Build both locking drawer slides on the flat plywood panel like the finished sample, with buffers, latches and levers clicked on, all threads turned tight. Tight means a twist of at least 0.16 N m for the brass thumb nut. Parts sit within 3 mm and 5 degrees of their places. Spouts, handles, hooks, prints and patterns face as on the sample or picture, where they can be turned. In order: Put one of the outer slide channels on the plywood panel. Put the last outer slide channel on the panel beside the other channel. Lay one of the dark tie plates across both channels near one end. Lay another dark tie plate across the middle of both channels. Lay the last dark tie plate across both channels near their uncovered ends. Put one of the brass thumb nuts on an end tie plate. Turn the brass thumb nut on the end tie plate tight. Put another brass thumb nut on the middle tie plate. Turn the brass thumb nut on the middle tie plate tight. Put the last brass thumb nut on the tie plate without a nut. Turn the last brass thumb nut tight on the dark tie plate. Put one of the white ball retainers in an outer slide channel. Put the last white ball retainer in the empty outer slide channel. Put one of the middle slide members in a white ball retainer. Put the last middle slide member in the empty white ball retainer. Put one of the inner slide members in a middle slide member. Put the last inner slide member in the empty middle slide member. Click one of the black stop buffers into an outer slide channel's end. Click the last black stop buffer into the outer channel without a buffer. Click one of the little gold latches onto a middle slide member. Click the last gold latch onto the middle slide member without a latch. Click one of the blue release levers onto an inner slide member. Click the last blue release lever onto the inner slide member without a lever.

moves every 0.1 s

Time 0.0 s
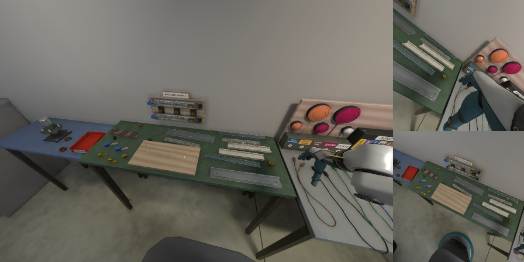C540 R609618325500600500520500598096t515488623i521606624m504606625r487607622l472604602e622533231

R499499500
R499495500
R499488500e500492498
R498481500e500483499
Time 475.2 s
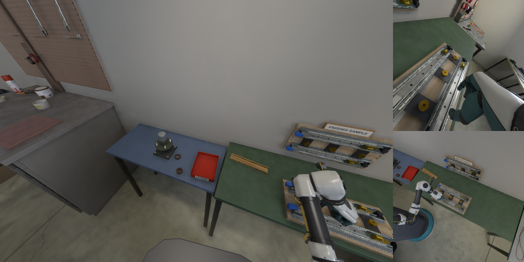C540 R631656301500600500593500463032t515515624i515579626m506544574r490540566l479539559e579633239

R447499521
R451499519
R461499515
R474498510
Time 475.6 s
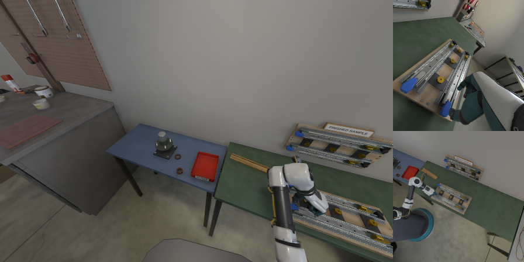C540 R612656308500600500593500463032t515515624i515579626m506544574r490540566l479539559e561637248

R486499505
hold
hold
hold
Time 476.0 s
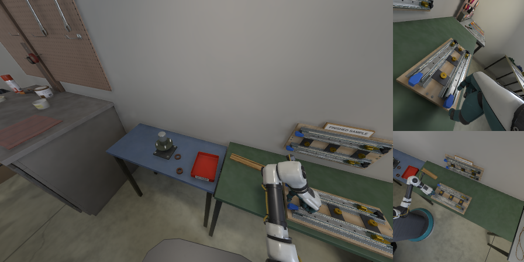C540 R609656309500600500593500463032t515515624i515579626m506544574r490540566l479539559e557637250

hold
R499502499
R500507498
R501513498
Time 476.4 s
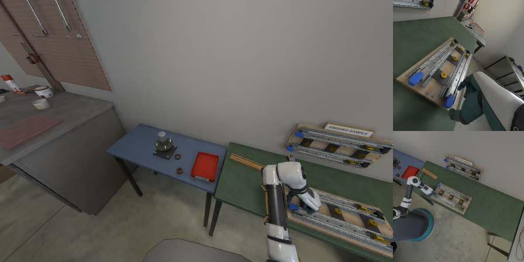C540 R609657309500600500593500463032t515515624i515579626m506544574r490540566l479539559e558637249

R500517499
R499516500501500500500
R498513500
R499508500
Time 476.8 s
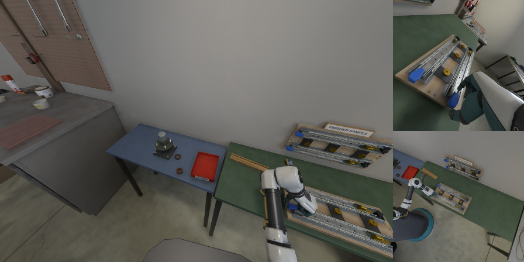C540 R609664309500600501593500463032t515515624i515579626m506544574r490540566l479539559e557638247

R499505499
hold
hold
hold
Rt500505501i500495500
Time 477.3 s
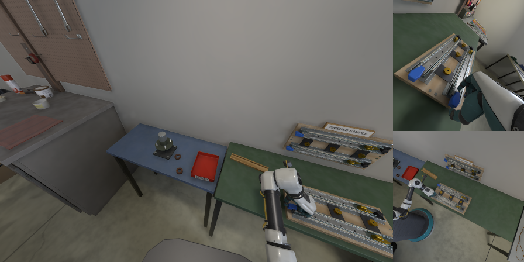C540 R609666309500600501593500463032t515515624i515579626m506544574r490540566l479539559e557638246

hold
Rt500505500i500494500
Rt500505500i500494500
Rt500505500i500494500
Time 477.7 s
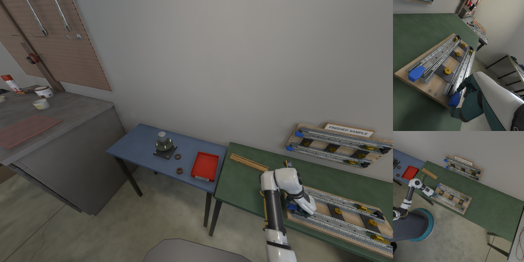C540 R609665309500600501593500463024t515520625i515573626m506544574r490540566l479539559e557638246

Rt500499500i499494500
Rt500504499i500495499
Rt501512497i501488497m500500498r500500498l500500499
Rt502521495i503483495m500500497r500500497l500500497
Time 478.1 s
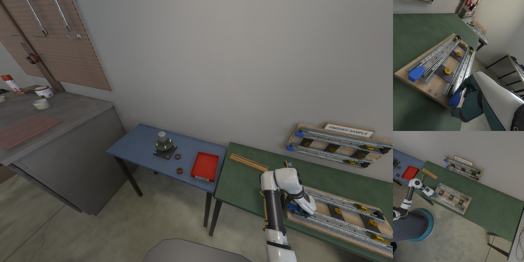C540 R609665309500600501593501463021t515521625i515570626m506544574r490540565l479539559e557638246

Rt502522494i503481494m500500497
Rt502522494i503480494m500500497r500500497
Rm500500497r500500497l501501498
R499498500t501521495m500500497l501501498
Rm500500497r500500497l501501498
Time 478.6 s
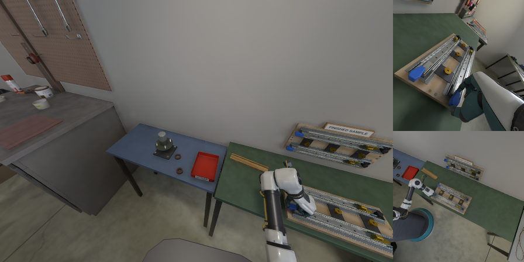C540 R609666309500600500593500463020t515522624i516569625m506544569r490540561l479540555e557638246

Rm500500497l500500498
R500498500m500500497r500501497l500500498
hold
R501498499m500500497r500501498l500501498
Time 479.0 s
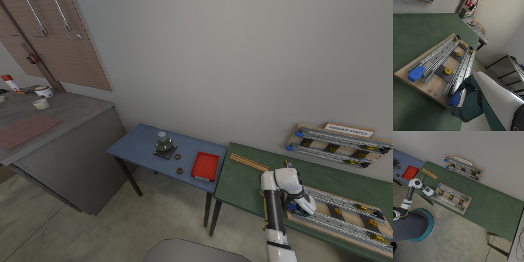C540 R610666309500600500593500463020t515522624i516569625m506544565r490541558l479540553e557638246

R501498499
hold
Rm500501499r499501499
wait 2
Rt501511498i501490498
Rt500499500i500499500m500499500r501500500
Rt500498500i500502500
